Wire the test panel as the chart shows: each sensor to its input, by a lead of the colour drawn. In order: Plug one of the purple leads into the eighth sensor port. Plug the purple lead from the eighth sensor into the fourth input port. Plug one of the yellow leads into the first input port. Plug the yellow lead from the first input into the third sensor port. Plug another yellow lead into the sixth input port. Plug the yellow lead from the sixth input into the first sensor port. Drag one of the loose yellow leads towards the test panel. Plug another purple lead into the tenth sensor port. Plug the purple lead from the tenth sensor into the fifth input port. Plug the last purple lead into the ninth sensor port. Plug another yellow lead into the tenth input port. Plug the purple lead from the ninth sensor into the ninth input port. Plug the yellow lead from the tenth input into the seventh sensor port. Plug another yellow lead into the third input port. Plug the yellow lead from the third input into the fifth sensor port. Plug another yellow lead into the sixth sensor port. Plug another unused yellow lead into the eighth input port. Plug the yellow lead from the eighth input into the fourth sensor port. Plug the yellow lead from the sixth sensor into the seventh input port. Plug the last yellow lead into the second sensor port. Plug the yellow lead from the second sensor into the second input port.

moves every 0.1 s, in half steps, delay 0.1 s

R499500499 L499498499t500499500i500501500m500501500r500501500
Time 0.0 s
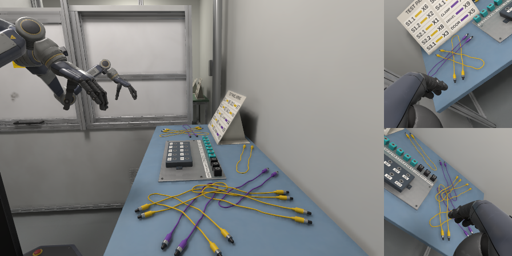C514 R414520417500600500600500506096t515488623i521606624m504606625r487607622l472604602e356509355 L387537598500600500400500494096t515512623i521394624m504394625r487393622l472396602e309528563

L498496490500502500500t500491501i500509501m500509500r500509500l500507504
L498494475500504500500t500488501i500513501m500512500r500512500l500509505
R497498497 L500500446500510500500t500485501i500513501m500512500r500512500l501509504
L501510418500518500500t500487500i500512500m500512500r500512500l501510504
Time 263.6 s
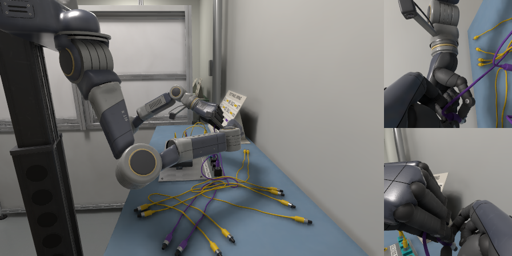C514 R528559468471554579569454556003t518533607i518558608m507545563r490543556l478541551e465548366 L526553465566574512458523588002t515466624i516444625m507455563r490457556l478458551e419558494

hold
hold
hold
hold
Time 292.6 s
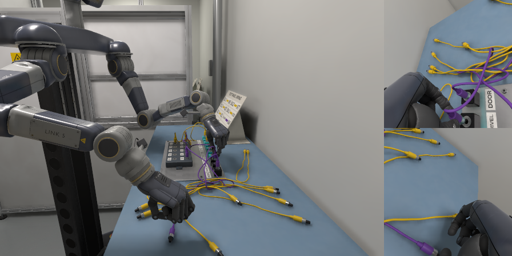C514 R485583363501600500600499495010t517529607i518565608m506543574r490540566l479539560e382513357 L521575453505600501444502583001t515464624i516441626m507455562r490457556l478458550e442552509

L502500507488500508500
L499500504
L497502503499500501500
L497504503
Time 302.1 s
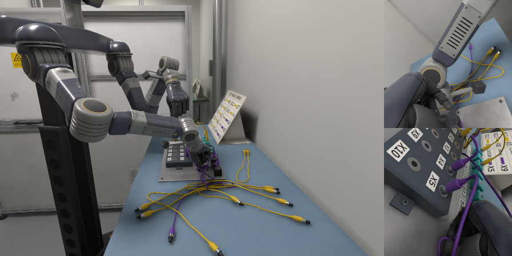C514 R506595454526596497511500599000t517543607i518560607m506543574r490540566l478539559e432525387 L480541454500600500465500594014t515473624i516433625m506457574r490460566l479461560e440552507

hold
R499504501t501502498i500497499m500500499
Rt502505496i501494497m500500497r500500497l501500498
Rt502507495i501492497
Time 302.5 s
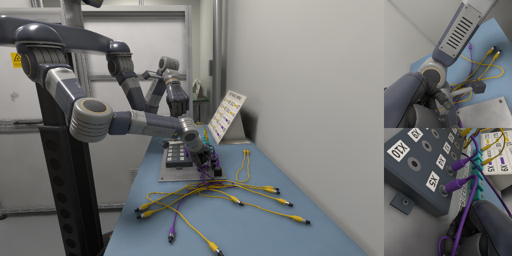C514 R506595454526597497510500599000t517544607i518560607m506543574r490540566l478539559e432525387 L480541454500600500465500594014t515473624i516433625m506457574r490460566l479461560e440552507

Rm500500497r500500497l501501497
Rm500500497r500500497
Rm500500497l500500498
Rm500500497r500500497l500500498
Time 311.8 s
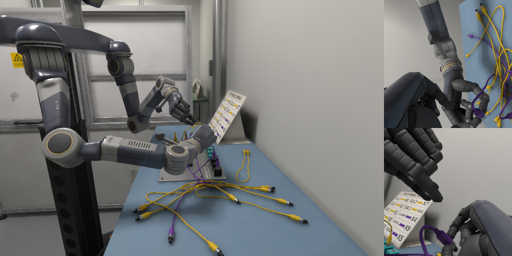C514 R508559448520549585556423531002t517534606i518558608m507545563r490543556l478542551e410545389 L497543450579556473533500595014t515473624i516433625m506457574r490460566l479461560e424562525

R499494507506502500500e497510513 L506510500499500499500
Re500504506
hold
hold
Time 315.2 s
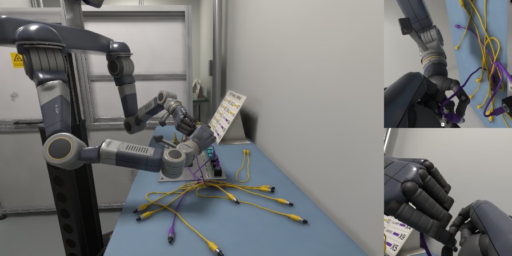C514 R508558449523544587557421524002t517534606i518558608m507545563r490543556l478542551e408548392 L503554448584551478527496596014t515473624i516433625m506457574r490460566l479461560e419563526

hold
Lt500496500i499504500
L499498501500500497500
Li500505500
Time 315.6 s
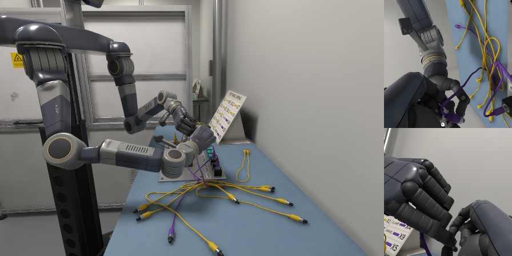C514 R508558449523544587557421524002t517534606i518558608m507545563r490543556l478542551e408548392 L503554448584550478527496596012t515473624i515434626m506457574r490460566l479461560e419563526

Lt500497500i501505500
Li501505500
Lt500497500i500505500
Lt500497501i500505500
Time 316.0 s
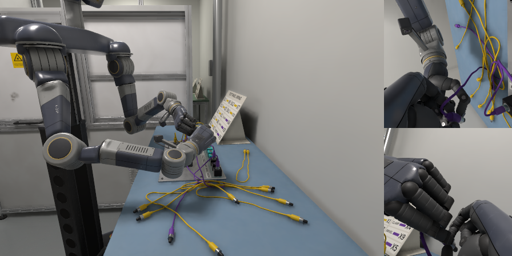C514 R508558449523544587557421524002t517534606i518558608m507545563r490543556l478542551e408548392 L503554448584549478527495596005t515468624i516440626m506457574r490460566l479461560e419563526

Lt500499501i500500499
Lt501492497i502510496m500500499r500500499l500500499
Lt502483493i504519492m501500497r500500497l500500497
Lt503476490i505525489l501500497
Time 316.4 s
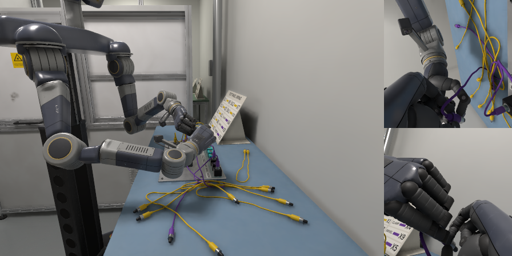C514 R508558449523544587557421524002t517534606i518558608m507545563r490543556l478542551e408548392 L503554448584550478527495596003t515467625i516442625m506457574r490460566l479461559e419563526

Lm500500497r500500497
Lm500500497r500500497l501499497
Rt501506498 Lm500500497
Rt501503499i501497498 Lm500500497r500500497l500500498
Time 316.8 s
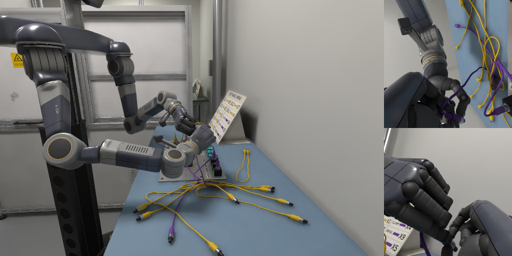C514 R508558449523544587557421524002t517534606i518558608m507545563r490543556l478542551e408548392 L503554448584550478527495596001t515466624i516443625m506457570r490460562l479461556e419563526

Rt500499500i500501500 Lm500500497r500500497l500500498
Rt500498500i500502500
Rt500497500i499503500 Lm500500497r500499498l500499498
Rt500496501i499503500
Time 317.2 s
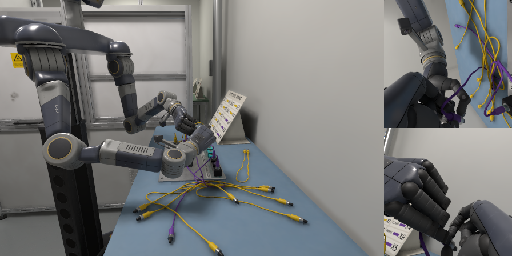C514 R508558449523544587557421524004t517533606i518560608m507545563r490543556l478542551e408548392 L503554448584550478527495596001t515466624i516443625m507456567r490460559l479460553e419563526

Rt500496500i499505500m500499503r500499502l501499502
Rm500499506r500497504l500499502 Lm500499498r499499499l500499499
Rm500500506r500498506l501498505
Rm500500506r500499503l500499503
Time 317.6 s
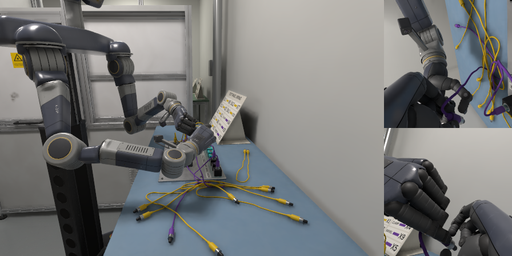C514 R508558449523544587557421524011t517528606i517565608m507544566r490541558l478541552e408548392 L503554448584550478527495596001t515466624i516443625m507456564r490459557l479459552e419563526

Rm500500505r500500502l501498503 Lr500499499
R500498494m500499504r500500502l501499503
R503498484t500501500i500499500m500500503r500500504l501499504
R508494470r500500502l500500502
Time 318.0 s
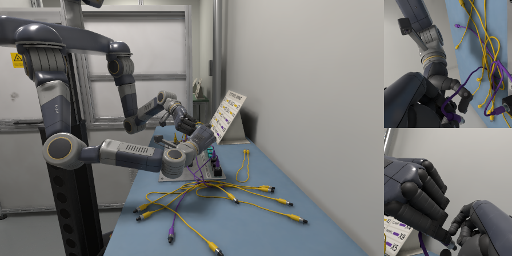C514 R508558448523544587557421524012t517528606i517566608m507544573r490540562l479539557e408548392 L503554448584550478527495596002t515466624i516443625m507455563r490458556l478459551e419563526

R513486455r500500502l500500501
R506470439494504500500 L501496501500498503500
R493456424489508504500 L506494502502492507500
R479452412481516507500 L510492504502484515500
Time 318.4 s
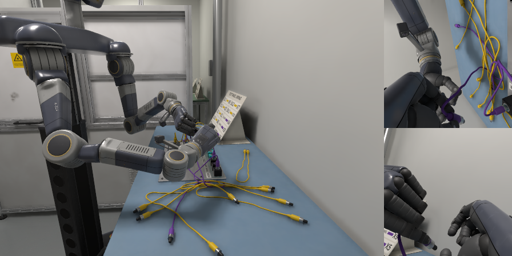C514 R511555438524545586557422525010t517529606i517565608m507544574r490540566l479539559e410545389 L503554448584550479527496596002t515466624i516443625m507455563r490458556l478459551e419563526

R470460407469524510500 L514492502504476525500
R465472407463528515500 L523494501505468537500
R463482409460532518500 L529498504503460545500
R465490413459532522500 L532502507500454548500
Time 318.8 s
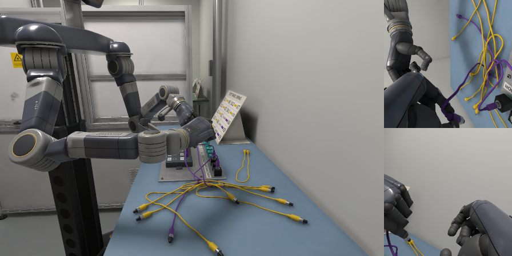C514 R505548417532564570568433530010t517529606i517565608m507544574r490540566l479539559e397542378 L507554449575566495510496599002t515466624i516443625m507455563r490458556l478459551e429560521

R464498417462532525500e445434438 L532504507497454548500
R464506420465532528500e453424442 L532508507492454549500
R465512421465534530500 L532514509486456546500
R465520421467534532500 L530522511484458542500
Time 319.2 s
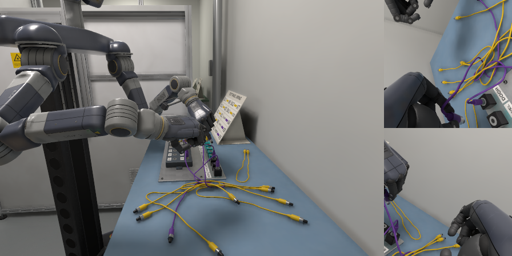C514 R498549397532586539586456527010t517529606i517565608m507544574r490540566l479539559e383529365 L513556450544589514477496597002t515466624i516443625m507455563r490458556l478459551e441552511

R467530420468532533500 L529530512484460539500
R468544421472530534500e498440475 L526538513483466531500
R470556423476528533500e507454483 L523548513486474522500
R472570432482522527500e508484494 L516550509491484513500
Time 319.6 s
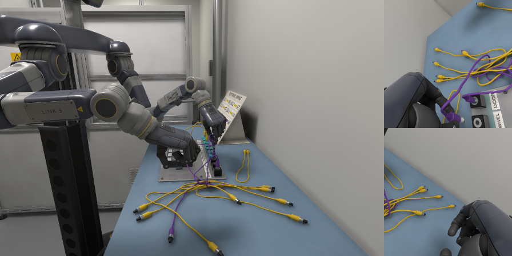C514 R490556377515598511598484511010t517529606i517565608m507544574r490540566l479539559e380514358 L519563452511599511450496587002t515466624i516443625m507455563r490458556l478459551e446548507

R475584446487516518500e507510504 L509546505495494506500
R481584462494510510500e505526510 L502538504
R487572478e504528511 L499526504
R494554492 L499514504
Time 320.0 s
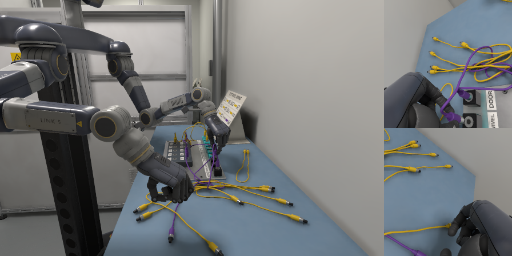C514 R484574364500600501600500499010t517529606i517565608m507544574r490540566l479539559e380514358 L521574453504600507444496583002t515466624i516443625m507455563r490458556l478459551e445550508

R496536499497500500500
R497520503
L497498503
hold
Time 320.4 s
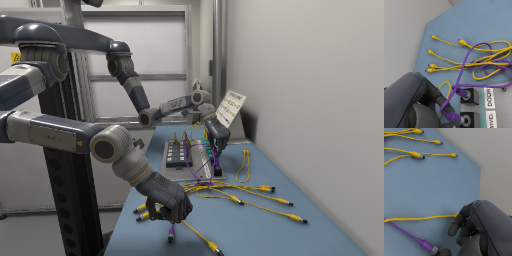C514 R483583362500600500600500499010t517529606i517565608m507544574r490540566l479539559e380518359 L521576453504600507445496583002t515466624i516443625m507455563r490458556l478459551e444550509

R499498501
hold
L499500501496500499500
L497502503490500499500t503476490i504523490r500499500
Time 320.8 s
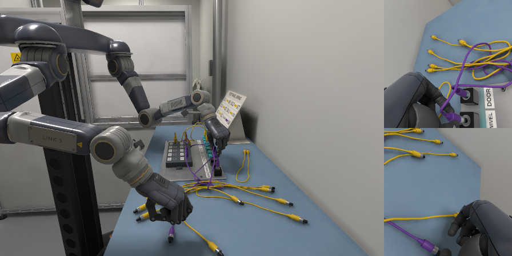C514 R483584362500600500600500499010t517529606i517565608m507544574r490540566l479539559e380519360 L521576453504600507445497583002t515466624i516443625m507455563r490458556l478459551e444550509

L498502506490500499500
L498504506
L497504503
L499504501t504478491i502525489
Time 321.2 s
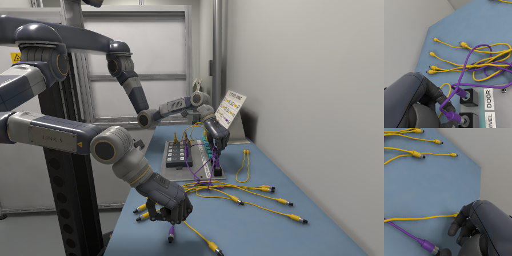C514 R483584362500600500600500499010t517529606i517565608m507544574r490540566l479539559e380519360 L521577453505600502444501583001t514465623i518442626m507455563r490457556l478459551e442551510

L499504501
L499508501
Lt506478491
L497506503
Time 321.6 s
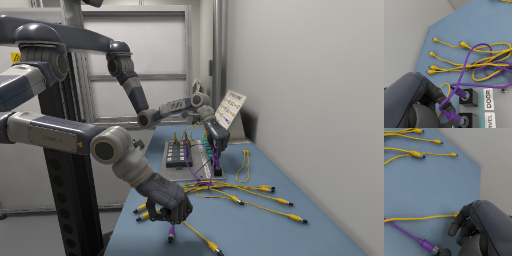C514 R483584362500600500600500499010t517529606i517565608m507544574r490540566l479539559e380519360 L521578453505600502445501583000t513464623i518443626m507455563r490457556l478459551e442552510

R500498503
hold
hold
hold
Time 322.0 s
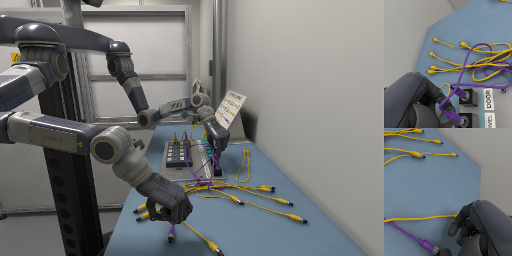C514 R484584362500600500600500499010t517529606i517565608m507544574r490540566l479539559e381519360 L521578453505600502445501583000t514464623i518442626m507455563r490457556l478459551e442551510

Lt507479491i503525488
hold
hold
L497508503t506477491i505524489
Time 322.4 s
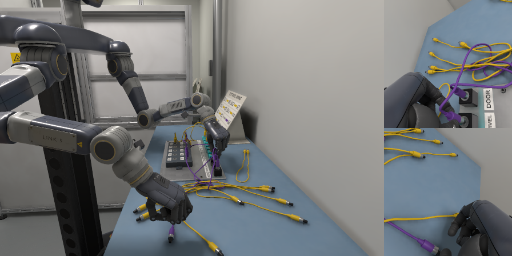C514 R484584362500600500600500499010t517529606i517565608m507544574r490540566l479539559e381519360 L521578453505600502445501583001t517465623i516443626m507455563r490457556l478459551e442552510

hold
L496508504t501477491
hold
hold
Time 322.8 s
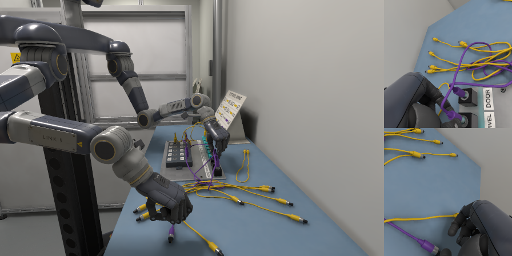C514 R483583362500600500600500499010t517529606i517565608m507544574r490540566l479539559e381519360 L521578453505600502445502583001t519465623i516443626m507455563r490457556l478459551e442552510

hold
L496504504
L496500504
L498500506t499478491
